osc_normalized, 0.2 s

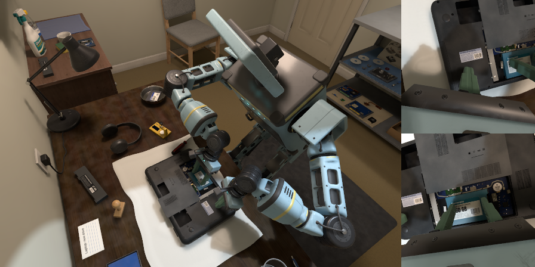R 475 61 49, 40 0 -91, -1 -100 0, 60. L 480 215 61, 37 -19 -91, -42 -91 1, 0. Base. Camera 756 495 923, -36 -55 -75, -85 53 2

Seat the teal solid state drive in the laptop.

[0.010, 0.001, -0.046, 0.000, 0.000, 0.000, -0.08, 0.000, 0.000, 0.000, 0.000, 0.000, 0.000, 1.00, 0.000, 0.000, 0.000]
